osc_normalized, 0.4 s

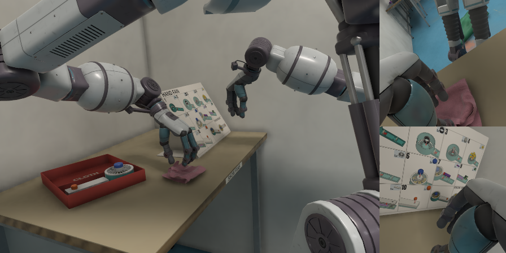R 614 -36 160, 1 0 -100, 99 17 1, 32, tips 22 32 153, 30 84 155, 6 84 154. L 454 244 57, 1 -1 -100, 64 77 0, 33, tips 21 -32 153, 30 -85 154, 6 -85 154. Base. Camera -432 378 358, 96 -20 -21, -22 -97 -8

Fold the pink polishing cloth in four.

[0.000, 0.000, 0.000, 0.000, 0.000, 0.000, 0.46, 0.000, 0.000, 0.000, 0.000, 0.000, 0.000, 0.000, 0.000, 0.000, 0.000, 0.002, -0.138, -0.003, 0.004, 0.001, 0.45, 0.000, 0.000, 0.000, 0.000, 0.000, 0.000, 0.000, 0.000, 0.000, 0.000, 0.000, 0.000]
